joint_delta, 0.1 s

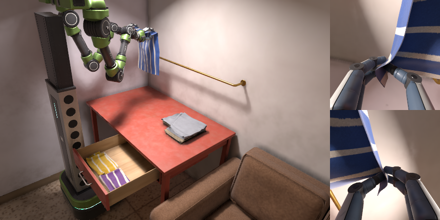R joints -31 19 128 -28 -89 17, 641 -33 1436, 98 -2 21, -21 0 98, 0, tips 0 -4 141, 12 5 144, -12 5 145. L joints -4 14 136 -2 -87 1, 646 196 1435, 98 -2 22, 22 0 -98, 0, tips 0 3 141, 12 -5 144, -12 -6 145. Torso joints 792. Base. Camera -534 -1519 1747, 59 65 -47, 76 -65 4

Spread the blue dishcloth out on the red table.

R526467502527514501500t500514493i500487494m500486494 L471477480475521518500t500486492i500512494m500513494 B500500500
